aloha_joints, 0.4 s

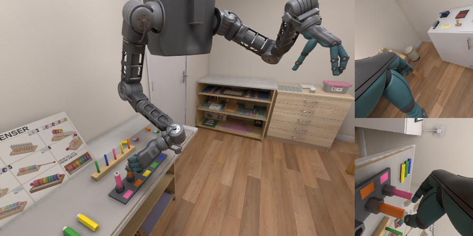R joints -21 9 -10 98 -58 -101 39, 227 -420 126, -66 -58 -48, 66 -75 -1, 18, tips 15 24 125, 15 69 126, 7 43 69, -10 41 62. L joints 50 39 -42 118 38 -98 49, 543 169 478, 0 0 -100, -100 0 0, 96, tips 15 12 123, 21 -106 124, 4 -106 125, -13 -107 122. Torso joints 727. Base. Camera 749 -541 570, -75 50 -43, 56 83 -1
[0.872, 0.684, -0.730, 2.051, 0.661, -1.704, 0.860, 1.00, 0.015, 0.012, 0.123, 0.021, -0.106, 0.124, 0.004, -0.106, 0.125, -0.013, -0.107, 0.122, -0.365, 0.161, -0.169, 1.708, -1.006, -1.770, 0.675, 0.18, 0.015, 0.024, 0.125, 0.015, 0.069, 0.126, 0.007, 0.043, 0.069, -0.010, 0.041, 0.062, 0.727, 0.000, 0.000, 0.000]

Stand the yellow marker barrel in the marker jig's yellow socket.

[0.871, 0.684, -0.731, 2.051, 0.660, -1.704, 0.860, 1.00, 0.015, 0.012, 0.123, 0.021, -0.106, 0.124, 0.004, -0.106, 0.125, -0.013, -0.107, 0.122, -0.543, 0.209, 0.138, 2.049, -0.604, -1.524, 0.728, 0.17, 0.015, 0.024, 0.125, 0.015, 0.069, 0.126, 0.007, 0.043, 0.073, -0.010, 0.040, 0.065, 0.727, 0.000, 0.000, 0.000]
